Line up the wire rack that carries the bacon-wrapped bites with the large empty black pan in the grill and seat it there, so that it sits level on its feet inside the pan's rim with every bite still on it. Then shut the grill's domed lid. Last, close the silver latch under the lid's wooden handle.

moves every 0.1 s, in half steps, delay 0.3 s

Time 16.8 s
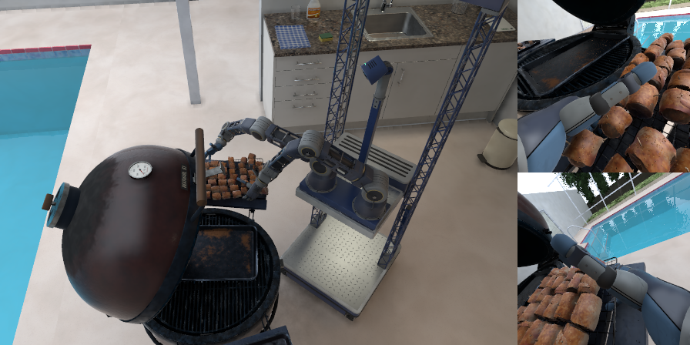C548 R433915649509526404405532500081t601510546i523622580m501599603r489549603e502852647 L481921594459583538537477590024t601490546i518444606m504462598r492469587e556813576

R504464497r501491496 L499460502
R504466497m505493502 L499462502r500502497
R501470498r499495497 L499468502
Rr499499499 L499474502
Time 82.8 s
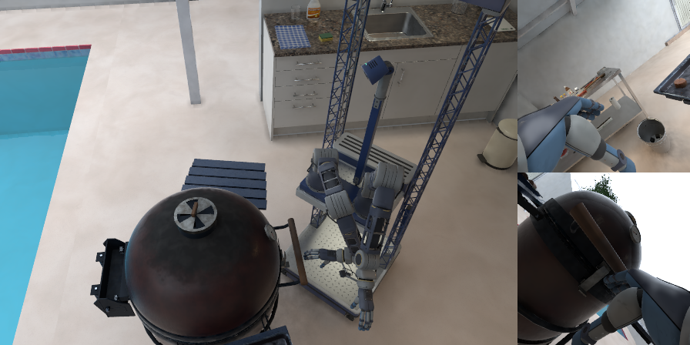C548 R562928498439579508422438510081t512489603i517590604m503590605r489590602e580835510 L590880411477592468485529595081t512511603i518411604m504411605r489410602e617786504

hold
hold
hold
hold
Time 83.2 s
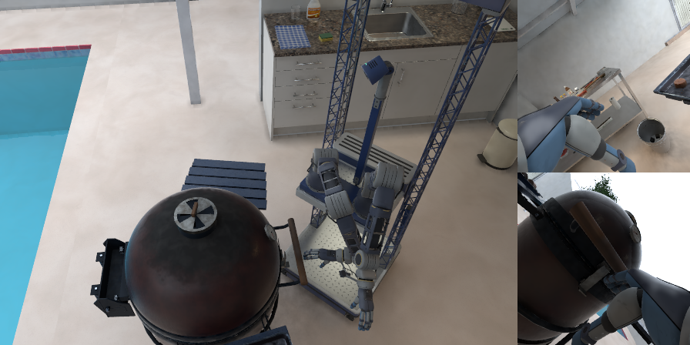C548 R561929498439579508422438510081t512489603i517590604m503590605r489590602e579835510 L590880411477592468485529595081t512511603i518411604m504411605r489410602e617786504

hold
hold
hold
hold
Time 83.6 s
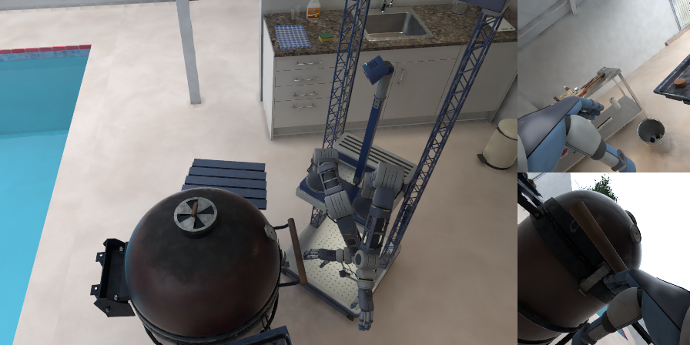C548 R561929498439579508422438510081t512489603i517590604m503590605r489590602e579835510 L590880411477592468485529595081t512511603i518411604m504411605r489410602e617786504

hold
hold
hold
hold
